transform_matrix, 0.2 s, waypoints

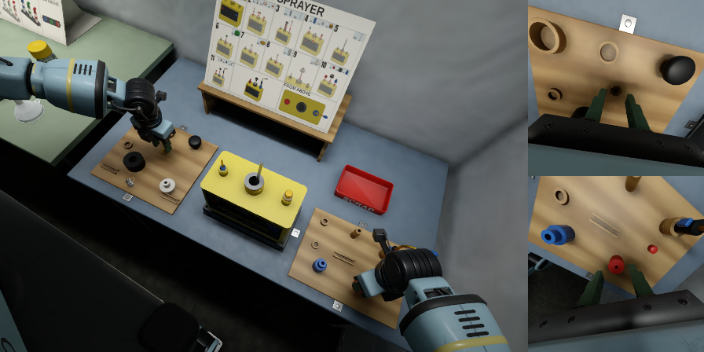R 441 -419 63, 0 0 -100, 76 -66 0, 45. L 509 281 36, -1 0 -100, 7 -100 0, 35. Base. Camera 222 -203 769, 43 19 -88, 49 -87 6
right matrix: 0.656 0.755 0.000 0.441 0.755 -0.656 0.003 -0.419 0.002 -0.002 -1.000 0.063; gripper: 0.045
left matrix: 0.998 0.070 -0.007 0.509 0.070 -0.998 0.000 0.281 -0.007 0.000 -1.000 0.036; gripper: 0.035
base: 0.000 0.000 0.000

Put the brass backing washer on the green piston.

right matrix: 0.655 0.755 0.000 0.441 0.755 -0.655 0.003 -0.419 0.002 -0.002 -1.000 0.063
left matrix: 0.998 0.069 -0.006 0.509 0.069 -0.998 0.000 0.281 -0.006 0.000 -1.000 0.023
